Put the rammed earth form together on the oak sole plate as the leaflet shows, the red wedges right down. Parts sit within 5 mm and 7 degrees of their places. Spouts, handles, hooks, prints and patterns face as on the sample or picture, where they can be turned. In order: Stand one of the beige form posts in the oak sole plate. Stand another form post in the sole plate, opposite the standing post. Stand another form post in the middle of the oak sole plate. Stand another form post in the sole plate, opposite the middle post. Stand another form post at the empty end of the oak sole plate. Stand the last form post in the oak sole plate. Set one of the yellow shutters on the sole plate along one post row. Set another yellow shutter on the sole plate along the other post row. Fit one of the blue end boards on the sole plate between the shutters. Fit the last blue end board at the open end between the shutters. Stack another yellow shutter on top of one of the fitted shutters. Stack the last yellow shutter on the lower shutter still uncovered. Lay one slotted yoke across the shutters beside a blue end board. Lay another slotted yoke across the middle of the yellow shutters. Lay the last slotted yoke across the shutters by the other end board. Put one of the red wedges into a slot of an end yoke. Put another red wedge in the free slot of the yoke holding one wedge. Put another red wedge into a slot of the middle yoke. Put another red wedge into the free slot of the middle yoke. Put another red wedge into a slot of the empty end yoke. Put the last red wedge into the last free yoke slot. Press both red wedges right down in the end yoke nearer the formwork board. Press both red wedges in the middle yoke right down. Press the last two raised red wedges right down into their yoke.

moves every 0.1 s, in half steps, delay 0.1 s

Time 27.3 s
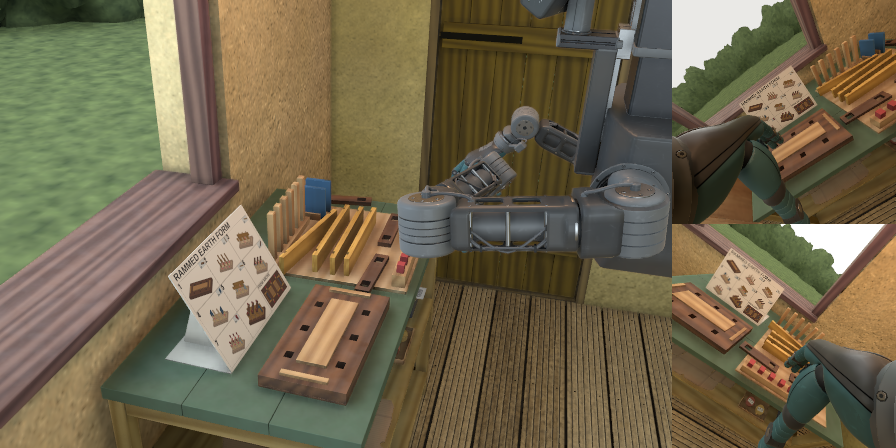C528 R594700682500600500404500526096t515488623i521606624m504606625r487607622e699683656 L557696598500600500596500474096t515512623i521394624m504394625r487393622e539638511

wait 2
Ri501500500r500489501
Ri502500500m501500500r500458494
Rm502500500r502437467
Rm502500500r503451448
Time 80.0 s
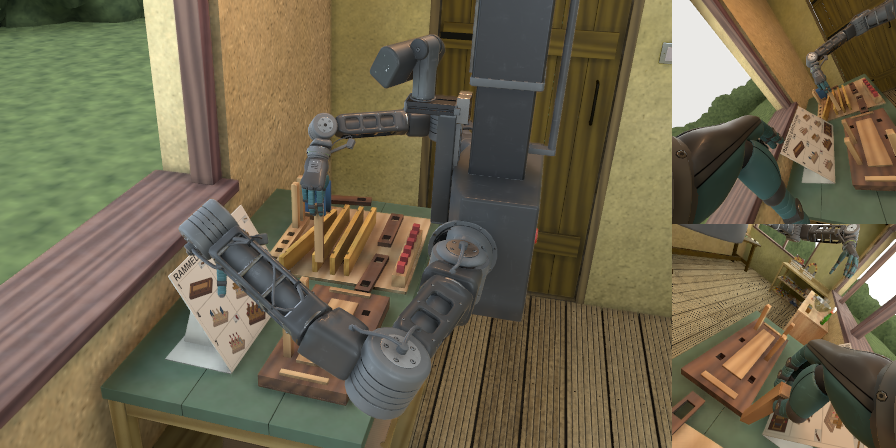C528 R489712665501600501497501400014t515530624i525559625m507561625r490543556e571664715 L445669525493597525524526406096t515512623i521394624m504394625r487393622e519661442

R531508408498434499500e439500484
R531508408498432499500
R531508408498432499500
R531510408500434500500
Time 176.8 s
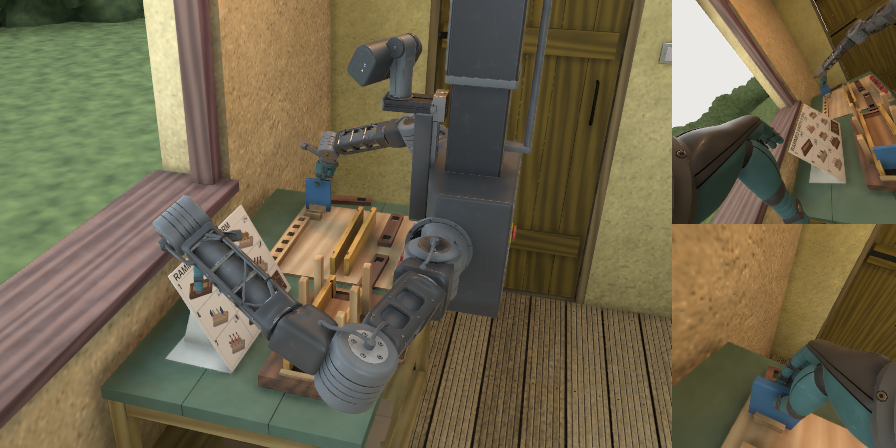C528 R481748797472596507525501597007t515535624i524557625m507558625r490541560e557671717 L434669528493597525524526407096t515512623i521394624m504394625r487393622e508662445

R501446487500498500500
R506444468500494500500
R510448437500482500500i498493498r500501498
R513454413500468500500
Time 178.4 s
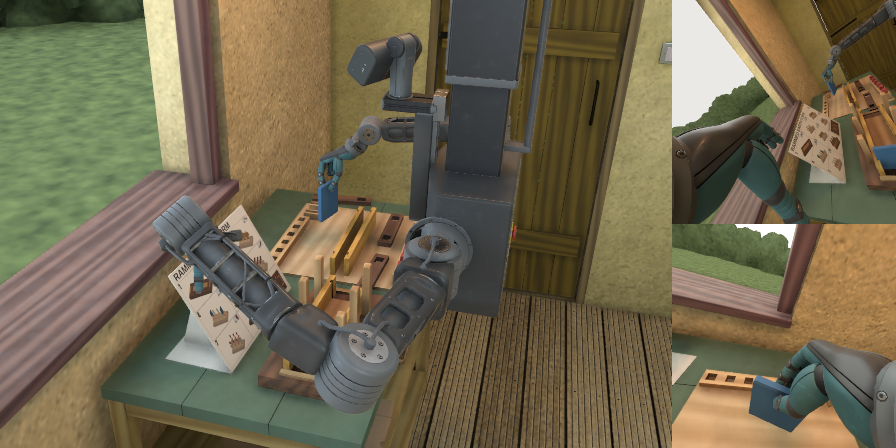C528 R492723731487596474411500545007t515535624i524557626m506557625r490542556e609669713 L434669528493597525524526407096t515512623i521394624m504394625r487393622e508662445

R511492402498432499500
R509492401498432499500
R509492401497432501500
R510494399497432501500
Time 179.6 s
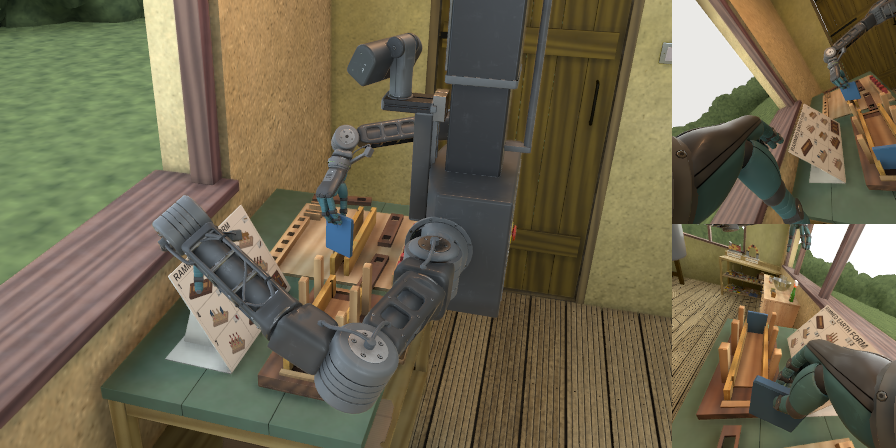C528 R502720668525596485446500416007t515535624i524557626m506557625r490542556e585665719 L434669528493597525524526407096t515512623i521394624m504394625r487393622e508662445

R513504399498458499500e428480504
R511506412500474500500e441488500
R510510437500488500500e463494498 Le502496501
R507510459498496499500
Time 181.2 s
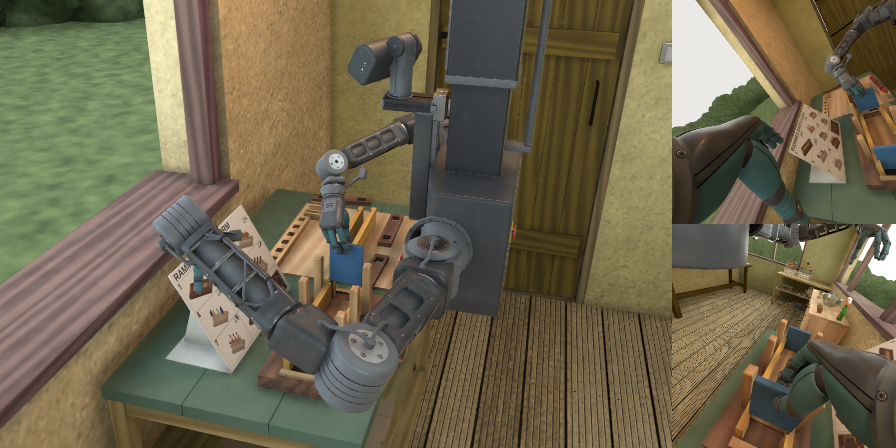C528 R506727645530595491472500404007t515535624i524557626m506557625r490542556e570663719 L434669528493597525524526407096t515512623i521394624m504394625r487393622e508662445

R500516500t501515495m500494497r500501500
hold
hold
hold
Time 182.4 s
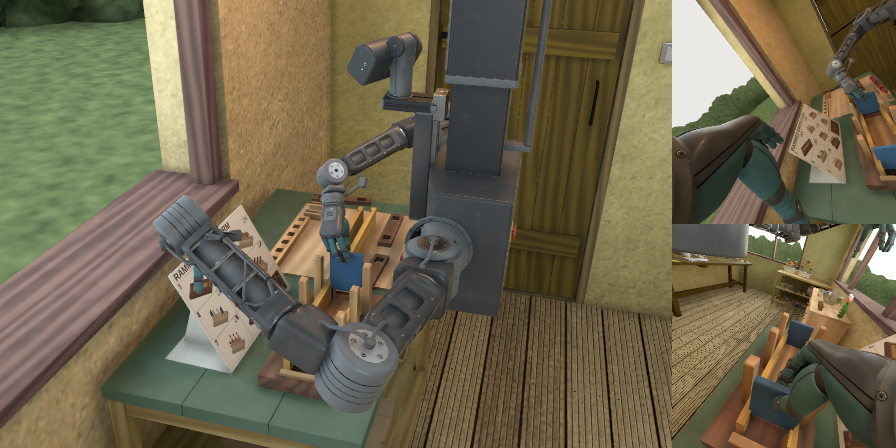C528 R506735645530595491471500404007t515535624i524557626m507558625r490543556e568665719 L434669528493597525524526407096t515512623i521394624m504394625r487393622e508662445

R500538500
R500528500
R499514502
R500504500
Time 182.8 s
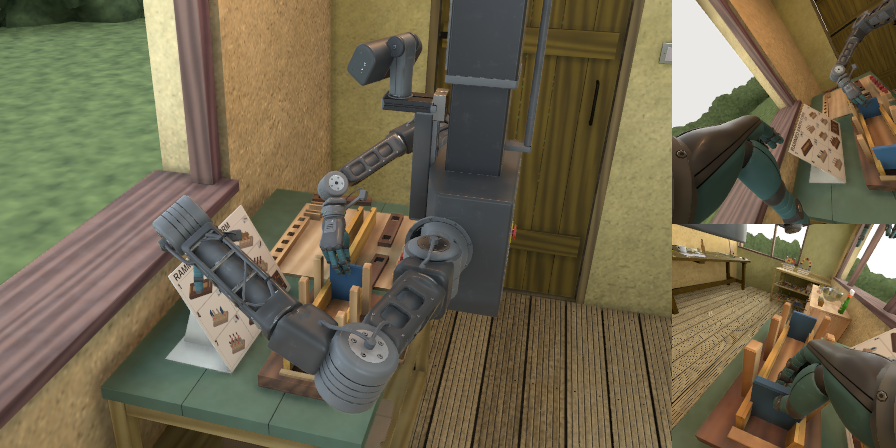C528 R506742645529595491470501404007t515535624i524557626m507558625r490543556e567667719 L434669528493597525524526407096t515512623i521394624m504394625r487393622e508662445

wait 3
Rt501507498i499496499m500497499
Rt501500500i500499500m500499500
Rt500498500i500502500m500502500
Rt500496500i500504500m500504500
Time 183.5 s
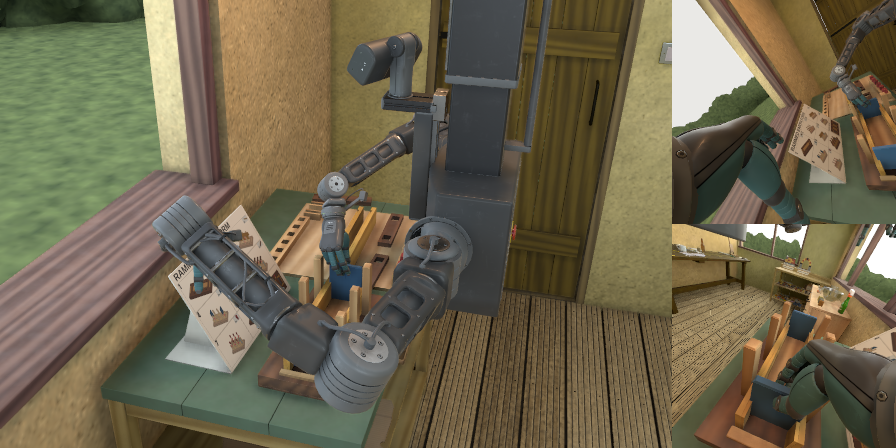C528 R506742645529595492470501405010t515533625i524558626m507558625r490543556e567667719 L434669528493597525524526407096t515512623i521394624m504394625r487393622e508662445

Rt499495500i500507500m500506500r500499502
R500500500r500498506
Rt500498500i500503500r500497507
Rr500498506
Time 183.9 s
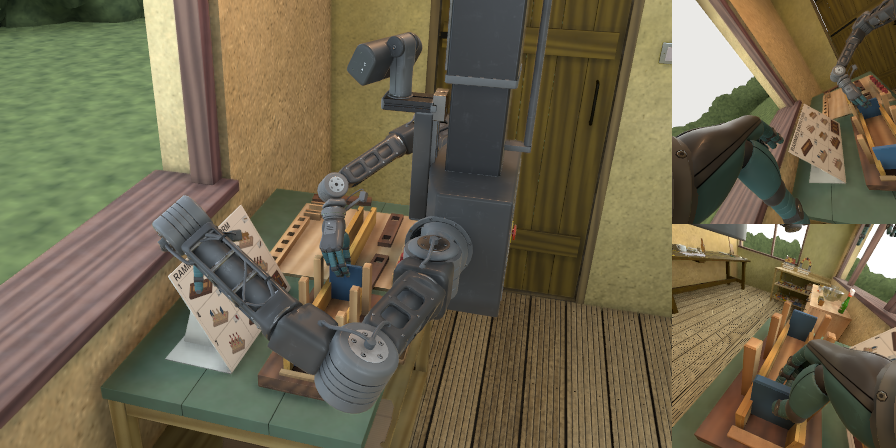C528 R506742645529595492470501405021t515529625i524565626m507564626r490540562e567667719 L434669528493597525524526407096t515512623i521394624m504394625r487393622e508662445

R500486500r500499504e502492501
R500462500r500500503e508486503
R499442509e522486502
R501434524500504500500e537490502
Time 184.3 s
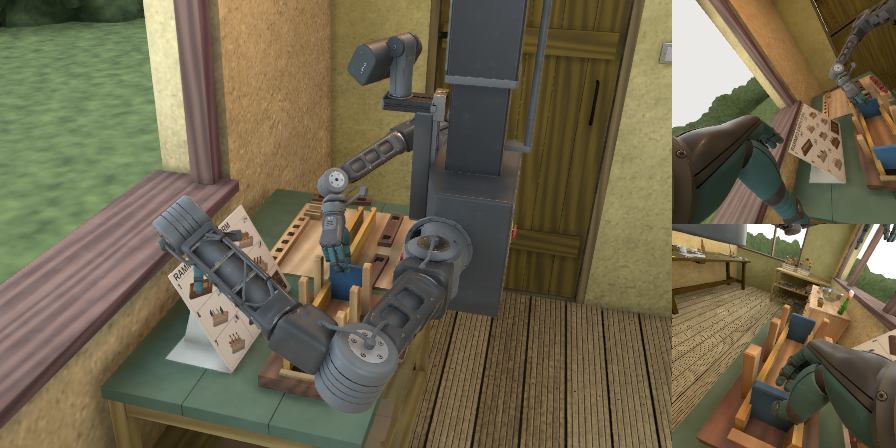C528 R506736646529595492470501405021t515529624i524565626m507564626r490540566e569665719 L434669528493597525524526407096t515512623i521394624m504394625r487393622e508662445

R503442550500514500500e558492499
R505458584503530499500
R505478606506544499500
R507494614507552497500
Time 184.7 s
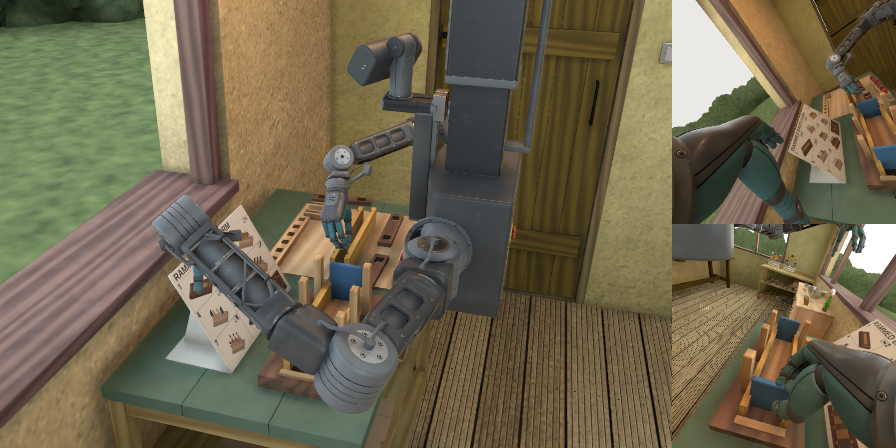C528 R506726661527596488452502412021t515529624i524565626m507564626r490540566e585665719 L434669528493597525524526407096t515512623i521394624m504394625r487393622e508662445

R507506614506554499500
R507512614507556500500
R507518614509556501500
R506522613509554501500e559514479
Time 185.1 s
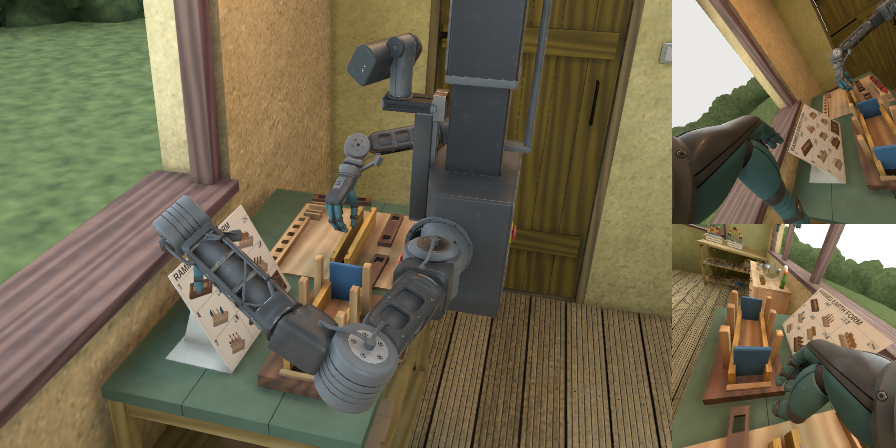C528 R507728685521596482421506439021t515529624i524565626m507564626r490540566e603668715 L434669528493597525524526407096t515512623i521394624m504394625r487393622e508662445

R507526611509554501500e549516479
R506530609508554503500
R507534607509556504500
R508538605509556504500
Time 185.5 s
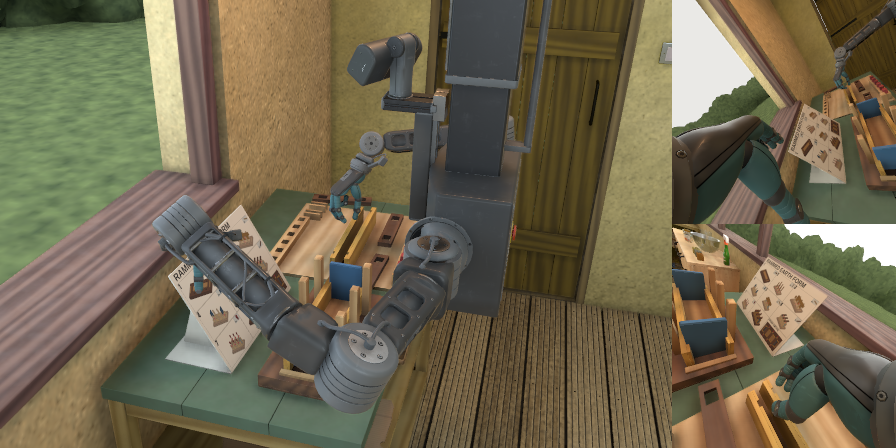C528 R507735708512597481403507475021t515529624i524565626m507564626r490540566e612671711 L434669528493597525524526407096t515512623i521394624m504394625r487393622e508662445

R508542603511554505500
R507550600511554505500e512506493
R505554591508548505500
R503558576507536504500
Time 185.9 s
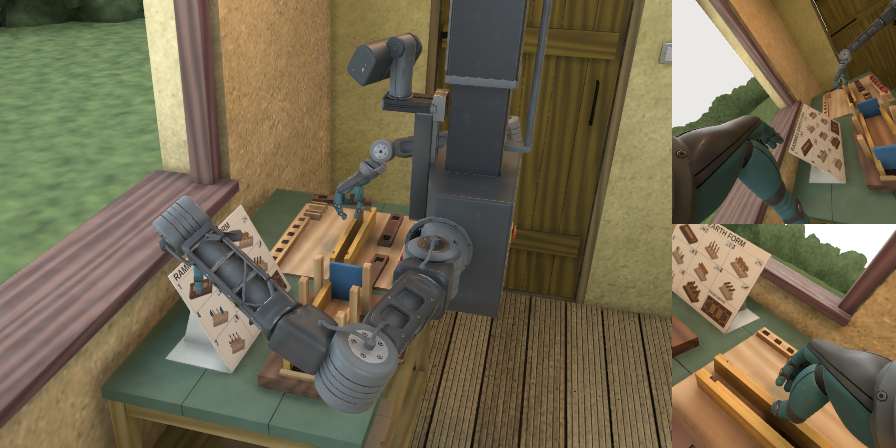C528 R508747731501599485402504518021t515529624i524565626m507564626r490540566e614671710 L434669528493597525524526407096t515512623i521394624m504394625r487393622e508662445

R503554554505520503500
R501542532503510502500
R500526514
R500512504
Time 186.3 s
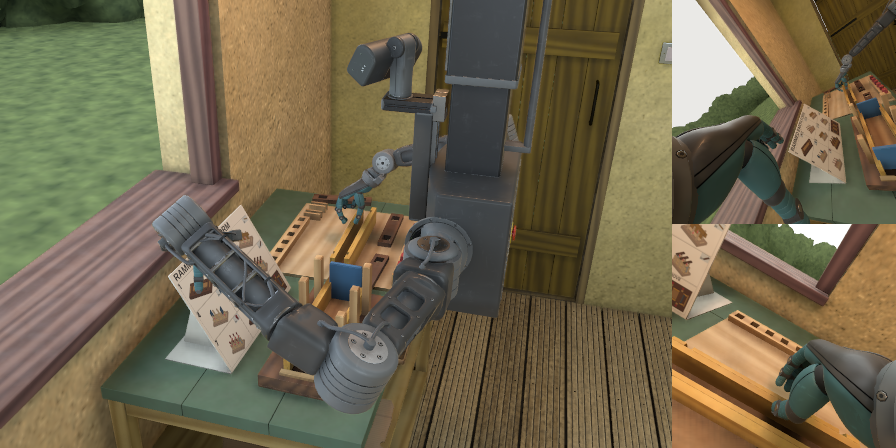C528 R508754738499599486403503525021t515529624i524565626m507564626r490540566e611671712 L434669528493597525524526407096t515512623i521394624m504394625r487393622e508662445

hold
hold
hold
hold
R498512499
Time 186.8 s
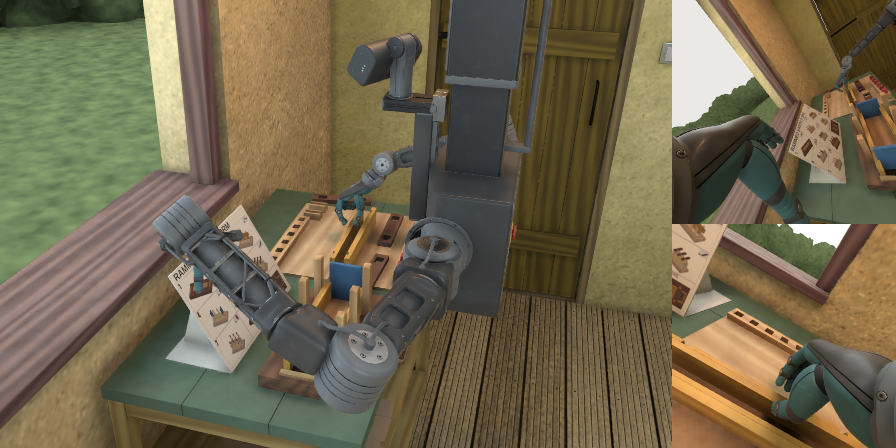C528 R508755738499599487403502524021t515529624i524565626m507564626r490540566e611671712 L434669528493597525524526407096t515512623i521394624m504394625r487393622e508662445

R498520499
R498522499
R500516500500502500500
R499512502
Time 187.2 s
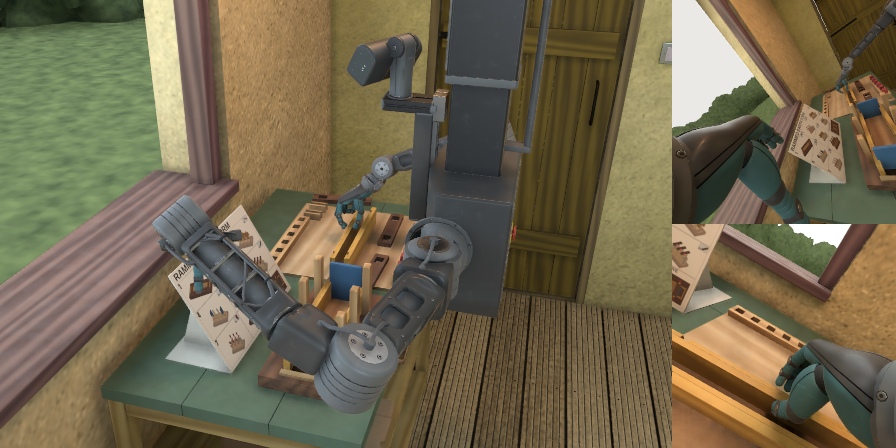C528 R508758738499599487403503525021t515529624i524565626m507564626r490540566e609670713 L434669528493597525524526407096t515512623i521394624m504394625r487393622e508662445

R497512501
R497512501
R498510499
R500510500
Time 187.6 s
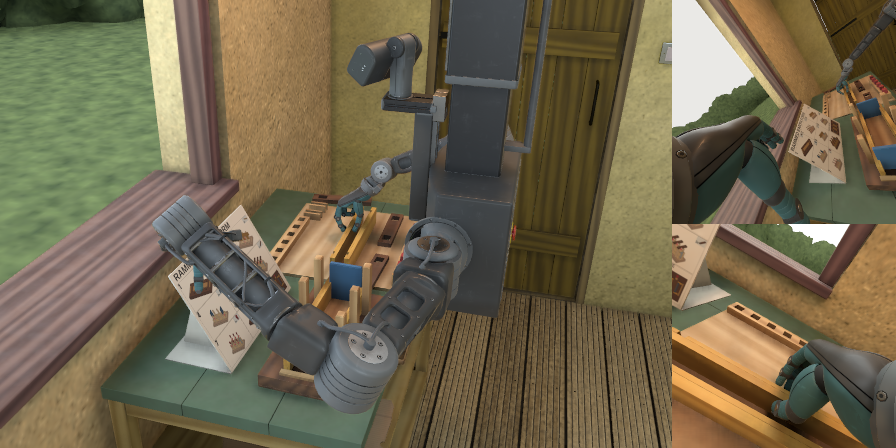C528 R508761738499599487403503525021t515529624i524565626m507564626r490540566e607670714 L434669528493597525524526407096t515512623i521394624m504394625r487393622e508662445

R499508502
hold
R498502499
hold
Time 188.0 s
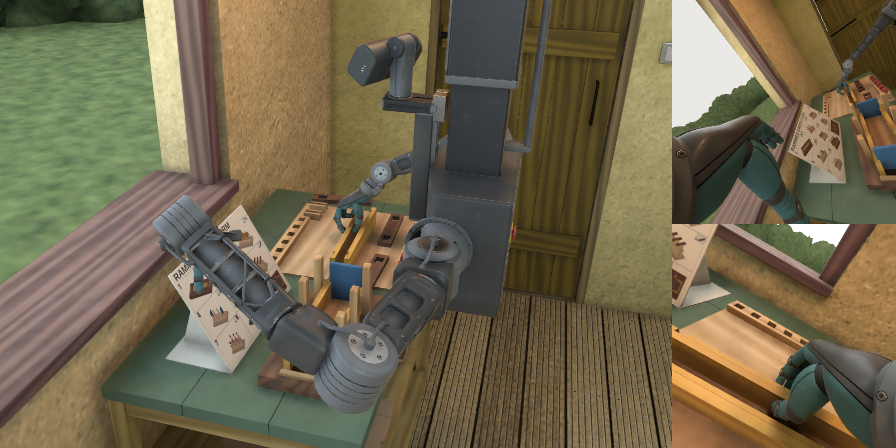C528 R507762738499599487403503525021t515529625i524565626m507564626r490540566e606670714 L434669528493597525524526407096t515512623i521394624m504394625r487393622e508662445

R500500500
Rt500506500i500494500m499494500
hold
Rt500501500i500493500m500494500
Rt500501499i500497499m500499499
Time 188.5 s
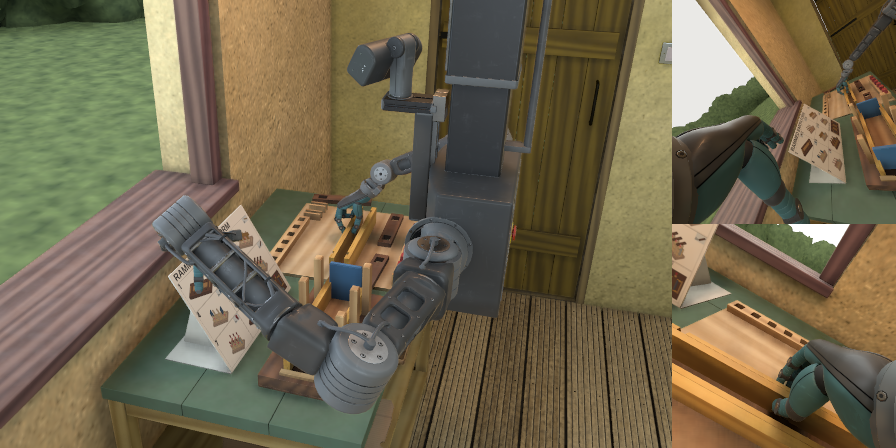C528 R507762738499599487403503525014t515532625i524560626m506560626r490540566e606670714 L434669528493597525524526407096t515512623i521394624m504394625r487393622e508662445

Rt501514496i499494498m500495497r500500499
Rt503526491i498491496m499491495r500500497
R500500500t504532487i497486494m499487494
Ri497485494r500500497
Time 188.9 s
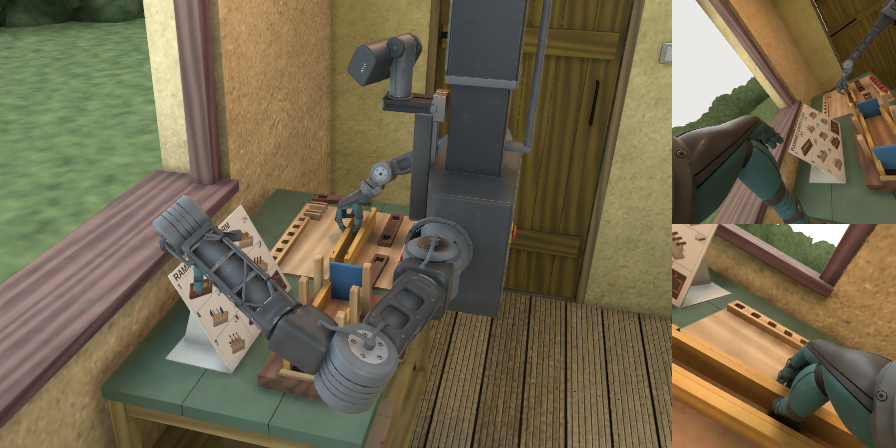C528 R507762738499599487403503525010t515534624i524559626m506559625r490540563e606670714 L434669528493597525524526407096t515512623i521394624m504394625r487393622e508662445

Rm499486493r500500497
hold
R500498500r500500497
R501488503493500503500
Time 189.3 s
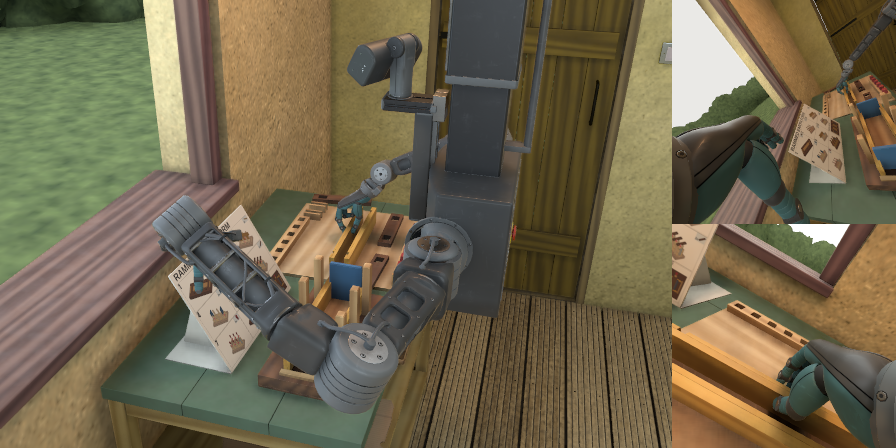C528 R507762738499599487403503525010t515534624i524559626m505559625r490540560e606670714 L434669528493597525524526407096t515512623i521394624m504394625r487393622e508662445

R501472503486500503500r500501497
R501456503486500503500
R499444502491500503500
R500434500m501487494r500501499
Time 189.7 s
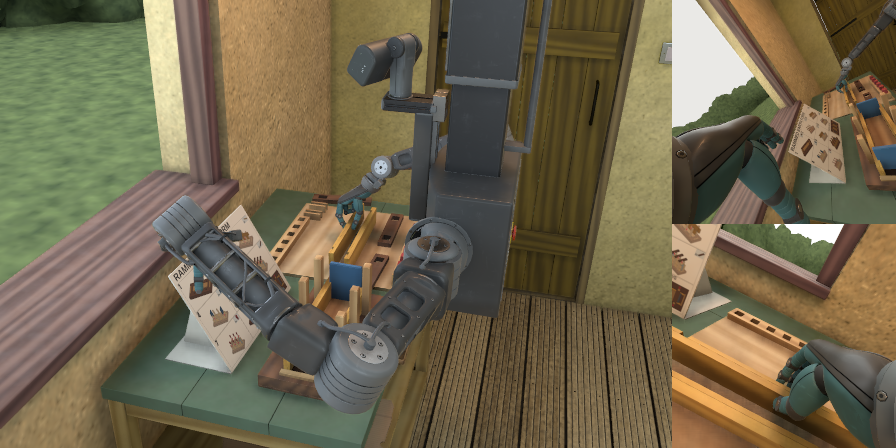C528 R507755738497598479403503525010t515534624i524559626m505559625r490541557e609671713 L434669528493597525524526407096t515512623i521394624m504394625r487393622e508662445

R499428494497498501500e525506487
R495424475498490499500e522510488
R489424450498480499500t503529487r499501499e514502493
R485434428500462500500e500498500
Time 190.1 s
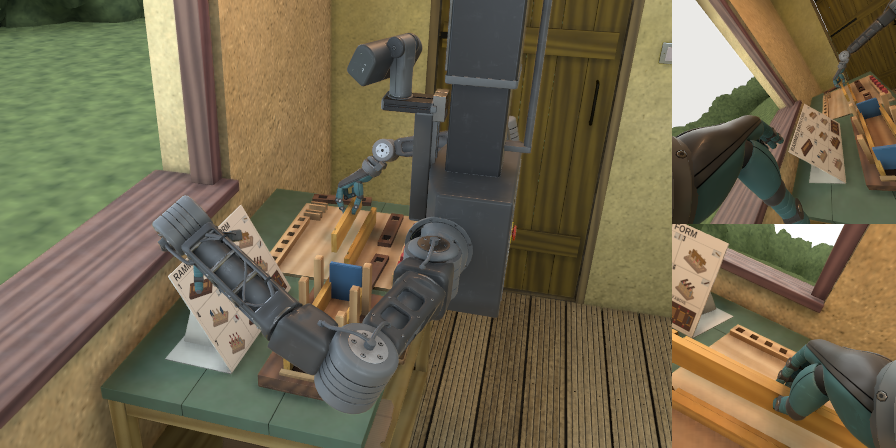C528 R507740734498597478402503520010t515534624i524559626m508559625r490542556e614671710 L434669528493597525524526407096t515512623i521394624m504394625r487393622e508662445

R482444417500446500500e486500507
R479454415498438499500
R479462415498434499500
R480466416498432499500
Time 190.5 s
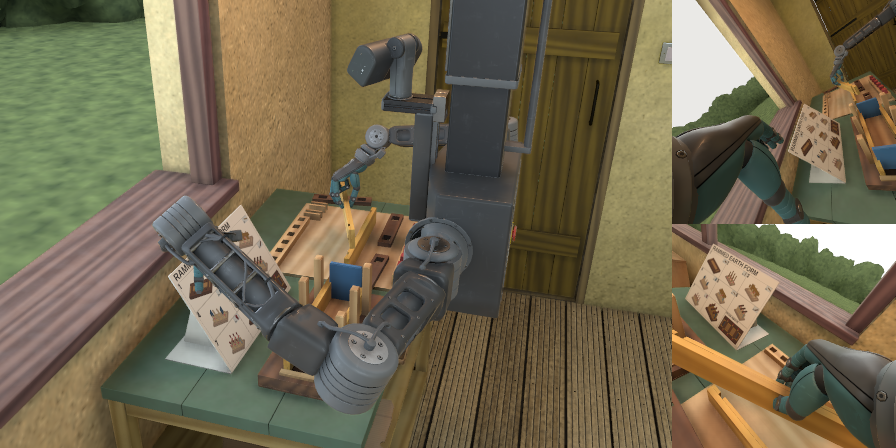C528 R504729717507597479402503481010t515534624i524559626m508559625r489543556e609671713 L434669528493597525524526407096t515512623i521394624m504394625r487393622e508662445

R482470414498432499500
R480474413498434499500
R480474413498434499500
R480476413498434499500
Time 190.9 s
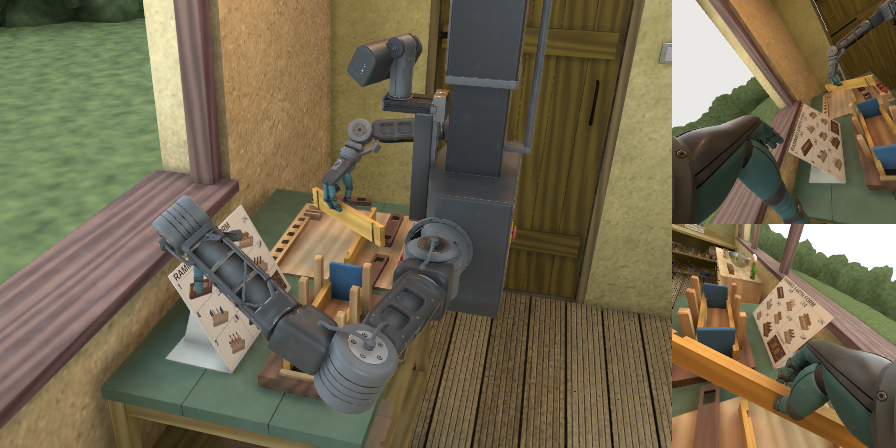C528 R501723699517597485423504437010t515534624i524559626m508559625r489543556e596667717 L434669528493597525524526406096t515512623i521394624m504394625r487393622e508662445

R481478412498434499500
R482482410498434499500
R482482410498434499500e406472506
R482482410498434499500e402470501
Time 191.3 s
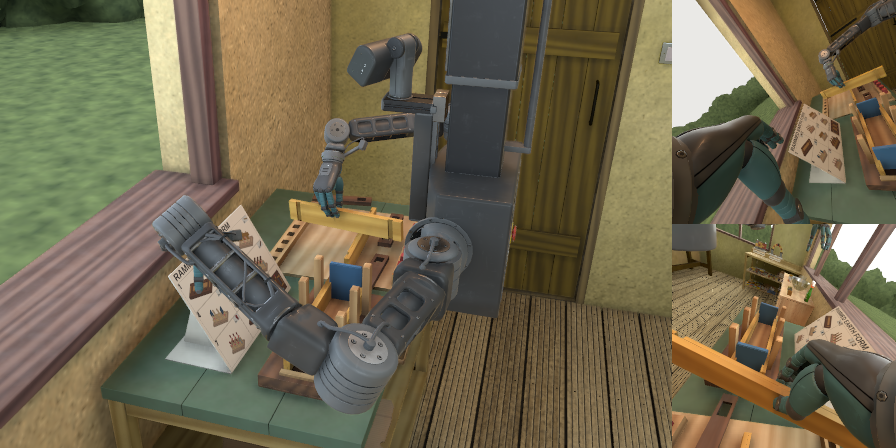C528 R498719681523597494462503408010t515534624i524559626m508559625r489543556e578663720 L434669528493597525524526406096t515512623i521394624m504394625r487393622e508662445

R482482410498434499500e399470494
R483486408498434499500e393474485
R483484408497434501500e389474476
R482486410498434499500e392476468
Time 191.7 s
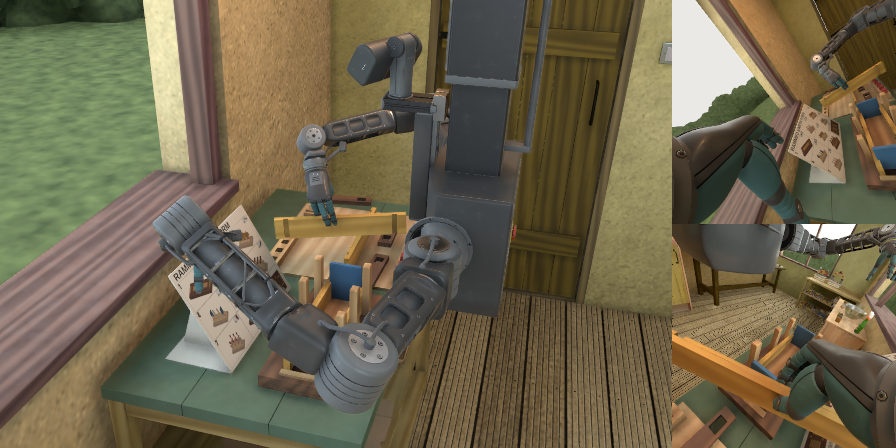C528 R495716662523597505510503401010t515534624i524559626m508559625r489543556e556657717 L434669528493597525524526406096t515512623i521394624m504394625r487393622e508662445

R484488411498434499500 Le502498501
R485488409498434499500t504529488
R485488409498436499500
R485492409498436499500
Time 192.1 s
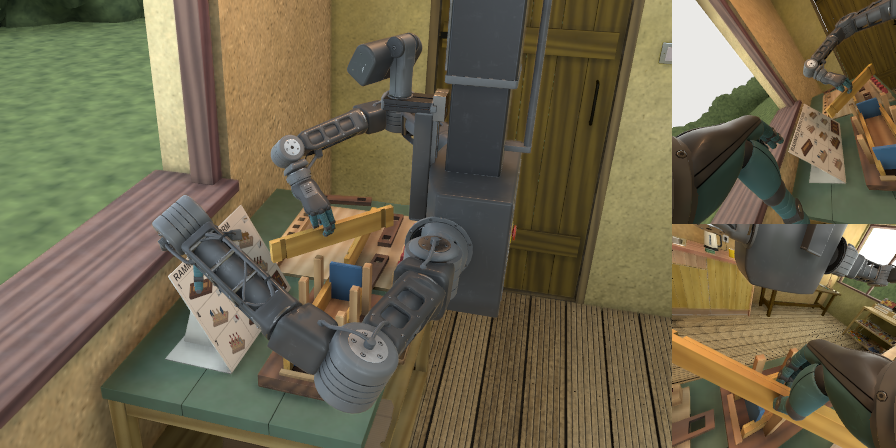C528 R491713643519597515556501417010t515534624i524559626m508559625r489543556e532653706 L434669528493597525524526407096t515512623i521394624m504394625r487393622e508662445

R486492408499434502500
R485494405499434502500e407492411
R485494402497440501500e414488401
R485498405498452499500
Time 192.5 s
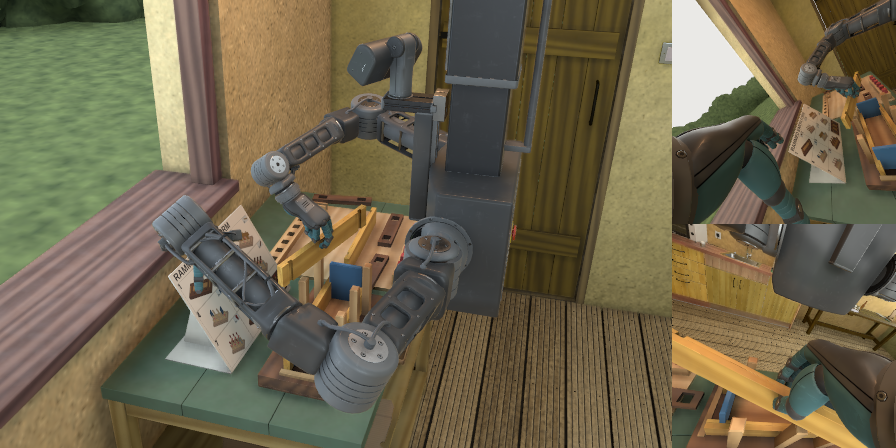C528 R488712624510597521588501452010t515534624i524559626m508559625r489543556e513652687 L434669528493597525524526406096t515512623i521394624m504394625r487393622e508662445

R484502414500468500500
R489506436500484500500
R493506460500494500500
R496504483
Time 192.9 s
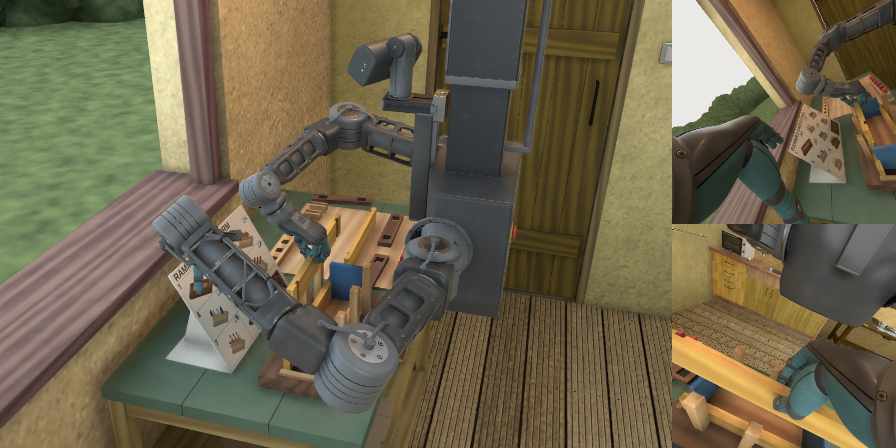C528 R485713608507597522596500471010t515534624i524559626m508559625r489543556e504653674 L434669528493597525524526406096t515512623i521394624m504394625r487393622e508662445

R499502494
R500500500499500502500
hold
hold
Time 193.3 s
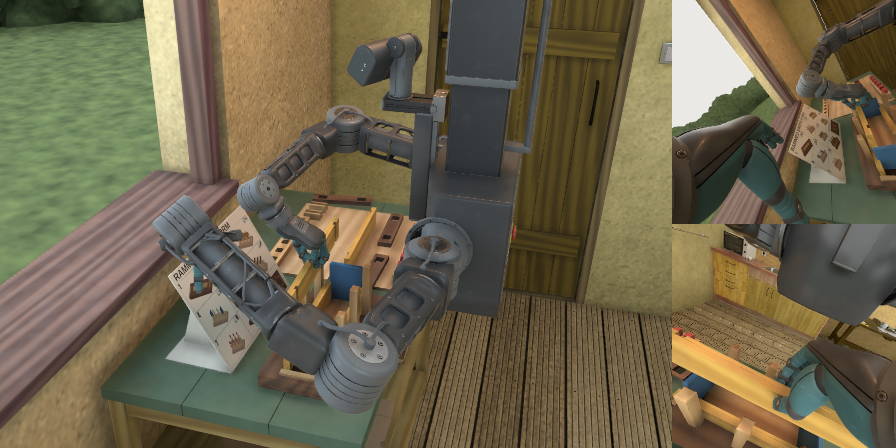C528 R485713606506597522596500472010t515534624i524559626m508559625r489543556e504654673 L434669528493597525524526407096t515512623i521394624m504394625r487393622e508662445

hold
hold
R494522506496502500500t505529487e503504507
R488544511490502501500
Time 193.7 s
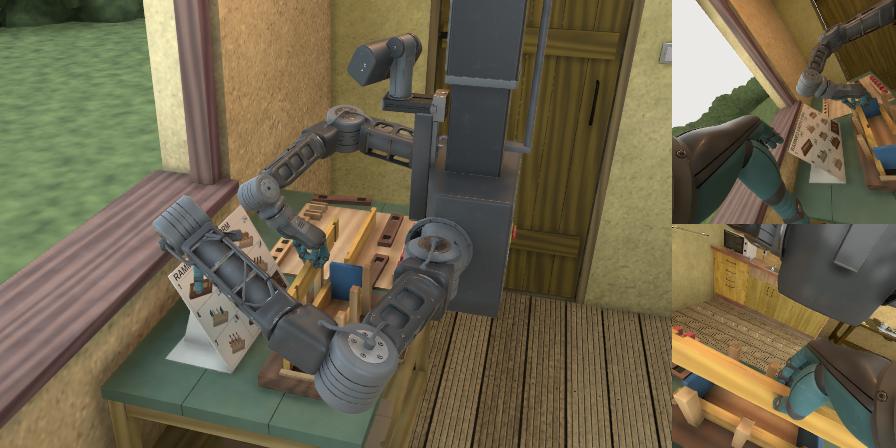C528 R484716607506598519596500471010t516534624i524559626m508559625r489543556e504654674 L434669528493597525524526407096t515512623i521394624m504394625r487393622e508662445

R490548512493502500500
R493534507
R496518502
R497506501
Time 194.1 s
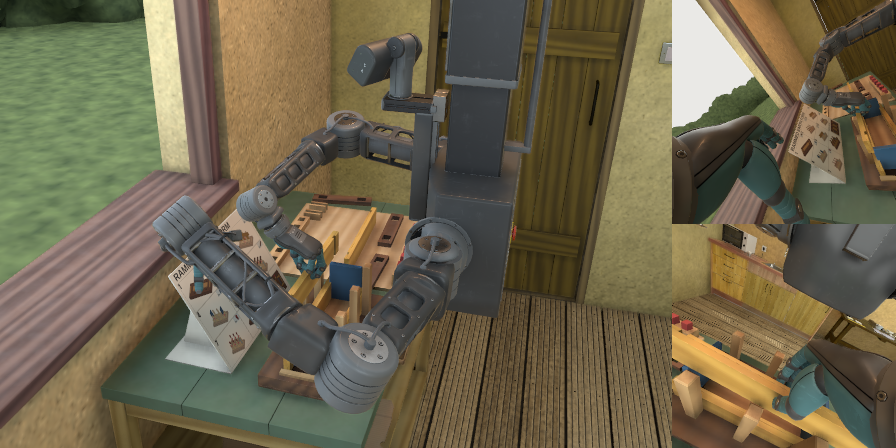C528 R483723608506598517596499471010t516534624i524559626m508559625r489543556e504659675 L434669528493597525524526407096t515512623i521394624m504394625r487393622e508662445

hold
hold
hold
hold
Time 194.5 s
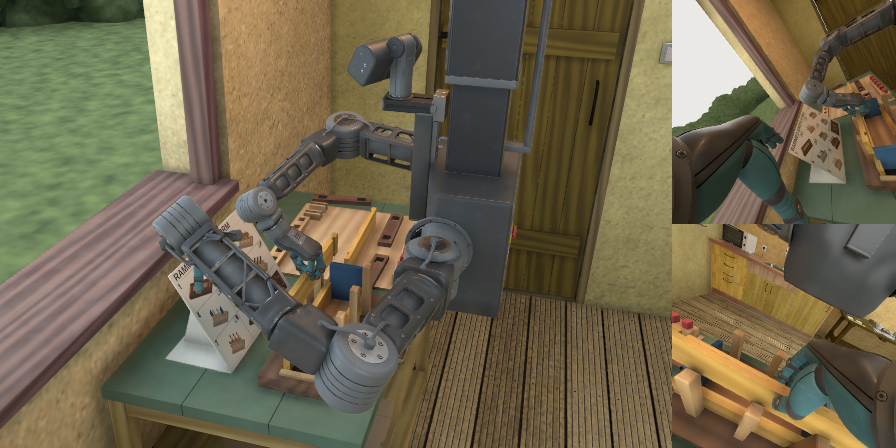C528 R483723608506598517596499471010t516534624i524559626m508559625r489543556e504659675 L434669528493597525524526407096t515512623i521394624m504394625r487393622e508662445

hold
R497508501498498499500
R494518501498496499500
R497520501499496497500
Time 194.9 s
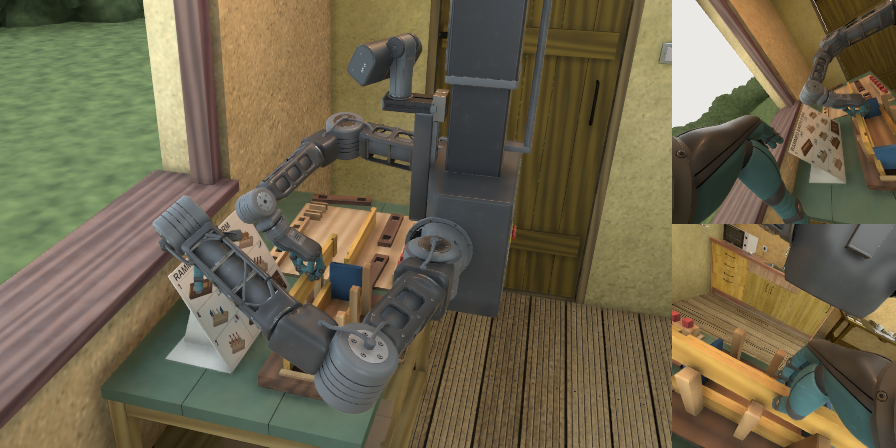C528 R482725608506598516596498472010t516534624i524559626m508559625r489543556e504660675 L434669528493597525524526407096t515512623i521394624m504394625r487393622e508662445

R498516499
R498514499
R499512502
R500506500
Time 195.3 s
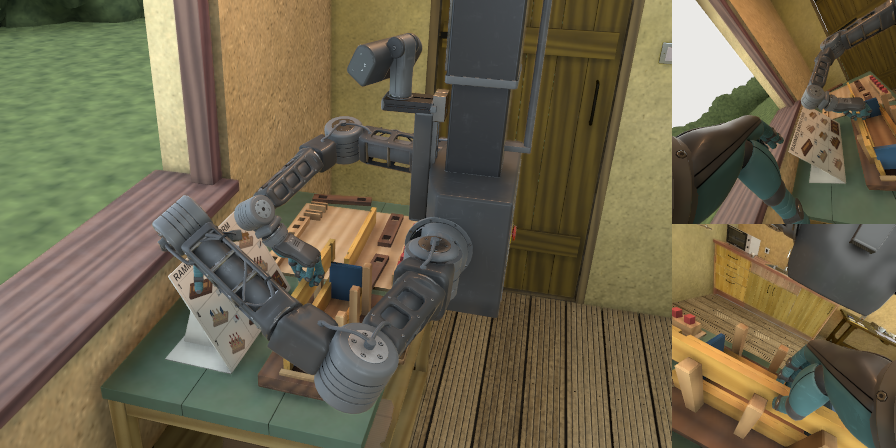C528 R482728608507598516596498473010t516534624i524559626m508559625r489543556e503662674 L434669528493597525524526407096t515512623i521394624m504394625r487393622e508662445

hold
hold
hold
hold
R500514500e498500496
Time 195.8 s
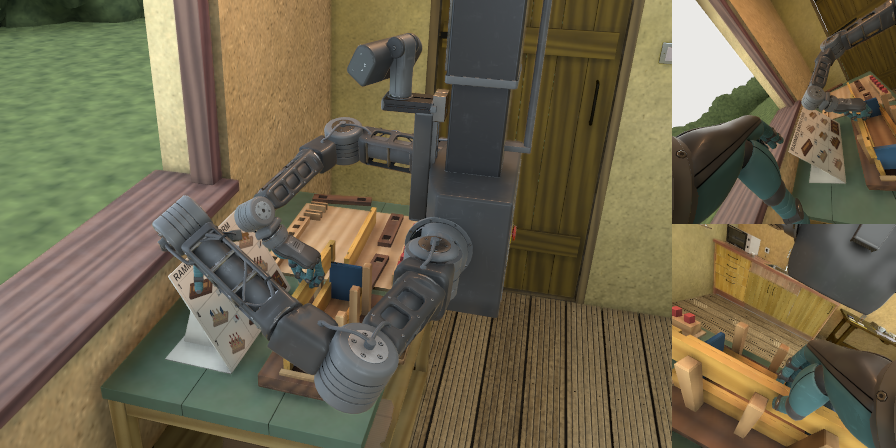C528 R482729608507598516596498473010t516534624i524559626m508559625r489543556e503662674 L434669528493597525524526407096t515512623i521394624m504394625r487393622e508662445

R500530500e498508496
R502538501e498516496
R502538501e498518496
R500534500e499518497
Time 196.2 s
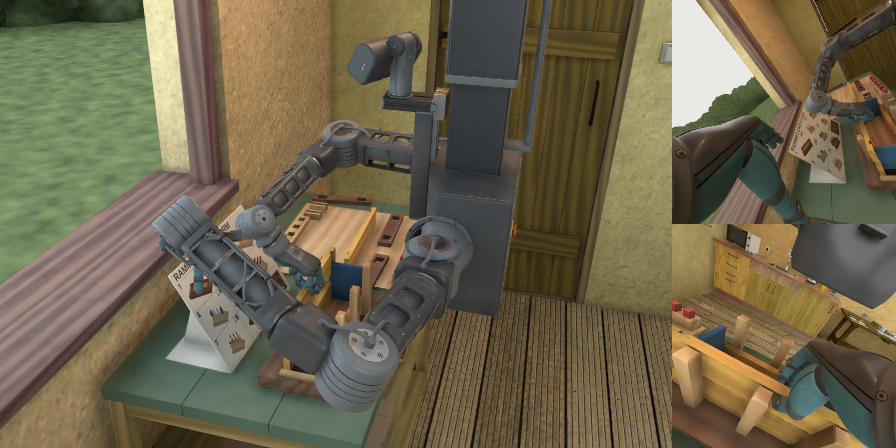C528 R483736608507598516596497473010t516534624i524559626m508559625r489543556e503665673 L434669528493597525524526407096t515512623i521394624m504394625r487393622e508662445

R500528500e498510496
R500522500e498508496 Le501496503
R500516500
R498508499
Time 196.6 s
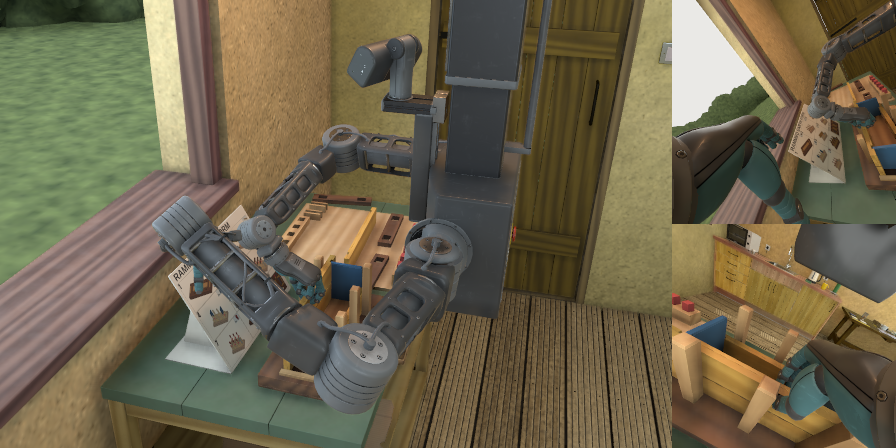C528 R482741608507598516596498473010t516534624i524559626m508559625r489543556e503667672 L434669528493597525524526407096t515512623i521394624m504394625r487393622e508661445

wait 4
R502502501t501515495i498492497m498493497
Rt500501500i500499500m500499500
Rt500498500i500502500m501502500
Rt500496500i500504500m501504500
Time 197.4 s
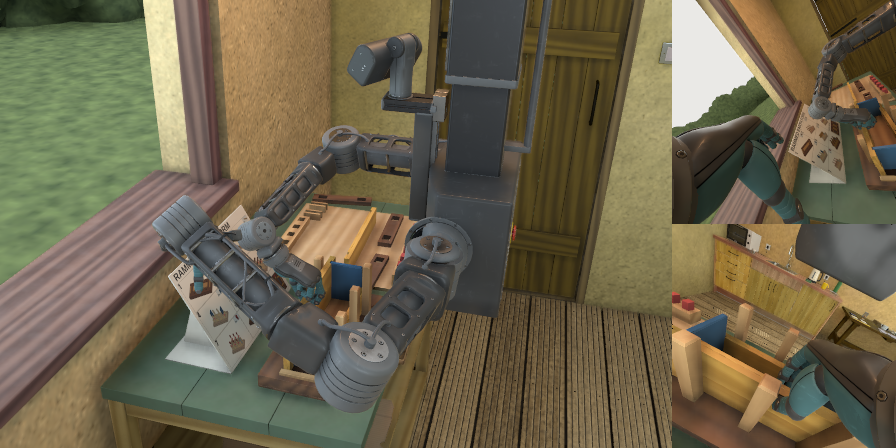C528 R483741608507598516596498473014t516531625i525561626m508561625r489543556e503668672 L434669528493597525524526407096t515512623i521394624m504394625r487393622e508661445

Rt500494499i500508499m500508499r500499502
Rt499494500i499507500m499506500r501498506
Rt499497500i499503500r501498508
Rt499500500
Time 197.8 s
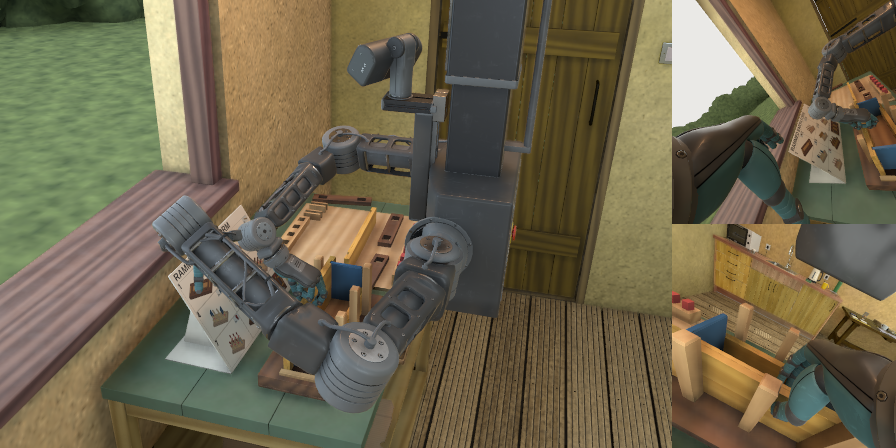C528 R483741608507598516596498473026t515526624i524568626m507567625r490541561e503668672 L434669528493597525524526407096t515512623i521394624m504394625r487393622e508662445

R499486497m499500500r500500504
R499462494
R498440496r500500502
R498424499e502458504
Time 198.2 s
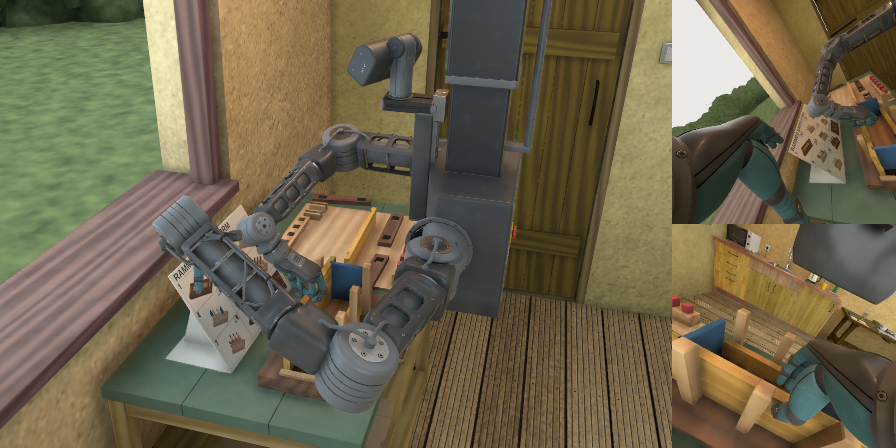C528 R482734607507598516596498473025t515527624i523567626m506567625r490541565e503665673 L434669528493597525524526407096t515512623i521394624m504394625r487393622e508661445

R501424506
R505440518
R512464544500510500500
R522482576501524498500e548488576
